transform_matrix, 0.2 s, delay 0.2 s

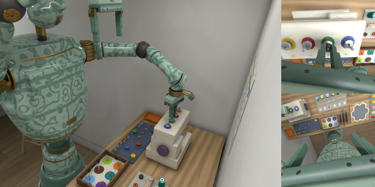R 381 11 712, 6 0 -100, 0 -100 0, 110. L 541 325 275, 1 0 -100, -25 -97 0, 13. Base. Camera 801 -520 847, -42 78 -46, 87 50 4
right matrix: 0.998 -0.004 0.060 0.381 -0.004 -1.000 -0.001 0.011 0.060 0.001 -0.998 0.712; gripper: 0.110
left matrix: 0.969 -0.247 0.007 0.541 -0.247 -0.969 -0.004 0.325 0.008 0.002 -1.000 0.275; gripper: 0.013
base: 0.000 0.000 0.000

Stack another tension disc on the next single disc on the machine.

right matrix: 0.998 -0.004 0.059 0.382 -0.004 -1.000 -0.001 0.011 0.059 0.001 -0.998 0.712
left matrix: 0.969 -0.248 0.009 0.541 -0.248 -0.969 -0.003 0.326 0.010 0.001 -1.000 0.260; gripper: 0.009
